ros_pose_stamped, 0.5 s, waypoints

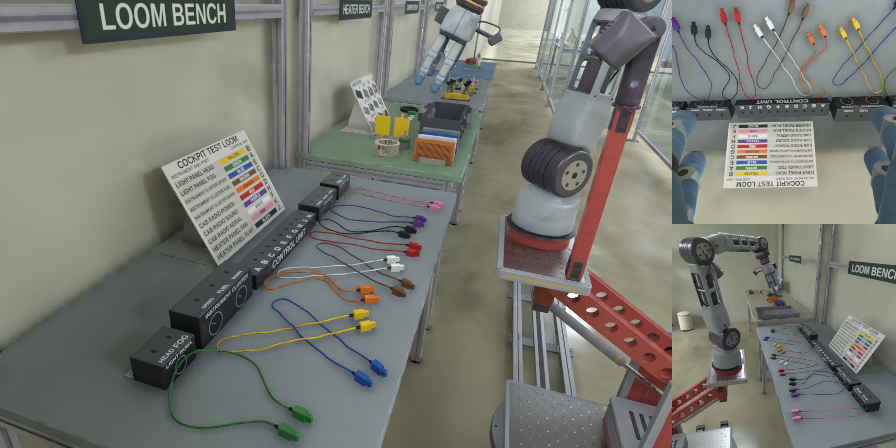R 559 187 527, 35 0 -94, 0 100 0, 126, tips 18 -74 147, 18 74 147, -18 74 147, -18 -74 147. Base. Camera 420 1260 679, 28 -86 -44, -94 -33 4
pose: {position: {x: 0.5586, y: 0.1872, z: 0.5268}, orientation: {x: 0.001, y: 0.984, z: 0.002, w: 0.177}}
gripper: {position: 0.1261}
thumb: {thumb_x: 0.0184, thumb_y: -0.0738, thumb_z: 0.1467}
index: {index_x: 0.0184, index_y: 0.0737, index_z: 0.1467}
middle: {middle_x: -0.0184, middle_y: 0.0737, middle_z: 0.1467}
ring: {ring_x: -0.0184, ring_y: -0.0737, ring_z: 0.1467}
base: {forward: 0.0000, left: 0.0000, turn_left: 0.000}

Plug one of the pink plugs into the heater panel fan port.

pose: {position: {x: 0.5536, y: 0.1875, z: 0.4688}, orientation: {x: 0.001, y: 0.984, z: 0.002, w: 0.176}}
index: {index_x: 0.0184, index_y: 0.0736, index_z: 0.1467}
middle: {middle_x: -0.0184, middle_y: 0.0736, middle_z: 0.1467}
